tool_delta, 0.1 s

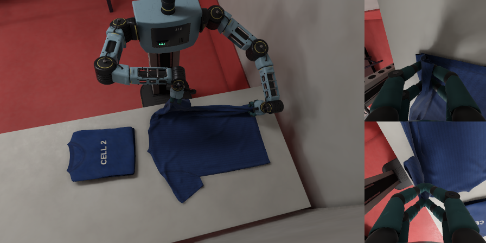R 29 1147 589, 0 100 0, -20 1 -98, 0, tips 19 -4 130, 19 5 131, -19 5 131, -19 -7 133. L 480 1313 627, -21 90 38, 21 43 -88, 0, tips 19 4 131, 19 -10 133, -19 1 129, -19 14 130. Base. Camera 1362, 5 93 38, 100 -5 0

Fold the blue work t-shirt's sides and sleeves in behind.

R509525506499500499501t500523485i500464473m500465474r500539470 L500500500500500500500t500474483i500540471m500528477r500469481 B500500500
